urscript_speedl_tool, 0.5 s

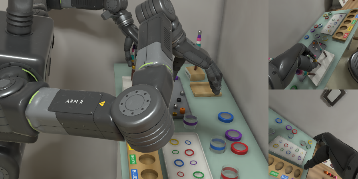R 164 529 987, 0 100 0, 100 0 7, 96, tips 15 -12 123, 21 106 124, 4 106 125, -13 107 122, -28 104 102. L 29 685 1423, -7 99 -15, -90 0 44, 5, tips 15 -32 124, 16 -60 126, 6 -44 73, -10 -40 63, -22 -39 58. Base. Camera 1584, 2 48 88, 100 -4 0

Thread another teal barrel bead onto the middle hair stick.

speedl(in_tool([0.000, 0.000, 0.000, 0.00, 0.00, 0.00]), a=5) # right
rq_move(0) # right
set_thumb([0.000, 0.000, 0.000]) # right
set_index([0.000, 0.000, 0.000]) # right
set_middle([0.000, 0.000, 0.000]) # right
set_ring([0.000, 0.000, 0.000]) # right
set_little([0.000, 0.000, 0.000]) # right
speedl(in_tool([0.000, 0.000, 0.000, 0.00, 0.00, 0.00]), a=5) # left
rq_move(226) # left
set_thumb([0.000, 0.007, 0.000]) # left
set_index([-0.002, -0.009, 0.000]) # left
set_middle([0.000, 0.000, 0.002]) # left
set_ring([0.000, 0.000, 0.003]) # left
set_little([0.000, 0.000, 0.000]) # left
set_base([0.000, 0.000, 0.000])
